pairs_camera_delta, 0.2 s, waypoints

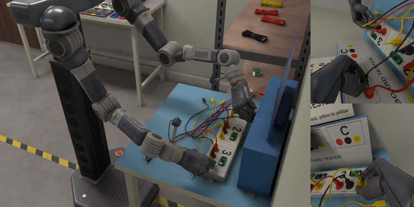R 193 204 1141, 55 20 81, 74 34 -58, 9, tips 15 30 124, 16 64 126, 6 43 72, -10 40 63, -21 39 59. L 361 50 1179, 67 70 25, 41 -62 67, 9, tips 15 -30 124, 16 -64 125, 6 -44 73, -10 -40 64, -21 -39 58. Base. Camera 896, -5 -80 -59

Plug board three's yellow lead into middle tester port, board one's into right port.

R: position x=-12 y=-4 z=-16 rotation rx=-0.1 ry=-0.1 rz=+0.1 grip=-1 thumb thumb_x=+0 thumb_y=+0 thumb_z=+0 index index_x=+0 index_y=+0 index_z=-1 middle middle_x=+0 middle_y=+0 middle_z=+2 ring ring_x=+0 ring_y=+0 ring_z=+3 little little_x=+0 little_y=+0 little_z=+0 | L: position x=-17 y=-18 z=+0 rotation rx=+0.0 ry=+0.3 rz=+0.0 grip=+1 thumb thumb_x=+0 thumb_y=+0 thumb_z=+0 index index_x=+0 index_y=+0 index_z=+0 middle middle_x=+0 middle_y=+0 middle_z=+1 ring ring_x=+0 ring_y=+0 ring_z=+2 little little_x=+0 little_y=-1 little_z=+1 | base forward=+0 left=+0 turn_left=+0.0
